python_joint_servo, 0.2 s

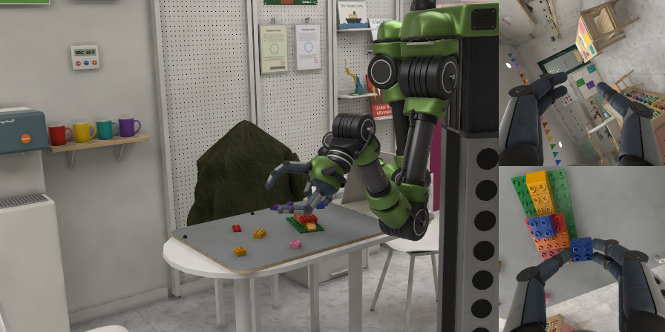R joints 46 -18 131 31 -90 129, 316 -386 835, -4 -1 -100, -98 -19 4, 26, tips 0 -21 144, 12 22 146, -12 22 146. L joints 46 12 135 0 -107 -45, 491 550 1112, 91 28 -29, -39 38 -84, 43, tips 0 30 145, 12 -29 146, -12 -29 146. Torso joints 589. Base. Camera 512 1730 1422, 3 -98 -20, -100 -2 -4
right.servo_j([0.797, -0.321, 2.290, 0.541, -1.566, 2.259])
right.gripper.move(0.026)
right.move_thumb(0.000, -0.021, 0.144)
right.move_index(0.012, 0.022, 0.146)
right.move_middle(-0.012, 0.022, 0.146)
left.servo_j([0.799, 0.208, 2.354, 0.003, -1.861, -0.790])
left.gripper.move(0.043)
left.move_thumb(0.000, 0.030, 0.145)
left.move_index(0.012, -0.029, 0.146)
left.move_middle(-0.012, -0.029, 0.146)
torso.move(0.589)
base.move(0.000, 0.000, 0.000)

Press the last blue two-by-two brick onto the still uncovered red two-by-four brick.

right.servo_j([0.599, -0.283, 2.246, 0.479, -1.492, 2.382])
right.gripper.move(0.011)
right.move_thumb(0.000, -0.007, 0.139)
right.move_index(0.012, 0.008, 0.142)
right.move_middle(-0.012, 0.008, 0.142)
left.move_thumb(0.000, 0.030, 0.146)
left.move_index(0.012, -0.030, 0.146)
left.move_middle(-0.012, -0.030, 0.146)
